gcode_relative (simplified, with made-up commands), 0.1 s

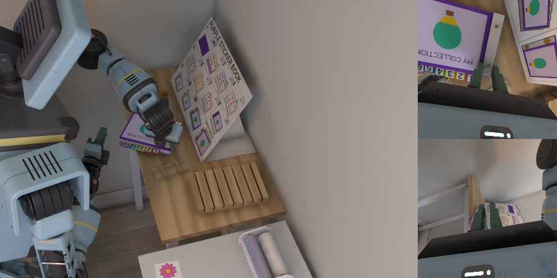R 341 108 889, 67 74 3, 5 -8 100, 12. L 510 -16 860, 27 22 -94, 64 -77 0, 21. Base. Camera -68 -1040 2154, 40 55 -73, 83 -55 4

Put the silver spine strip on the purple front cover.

T2 G91 G1 X0.0 Y0.0 Z0.0 A0.0 B0.0 C0.0 S32.0
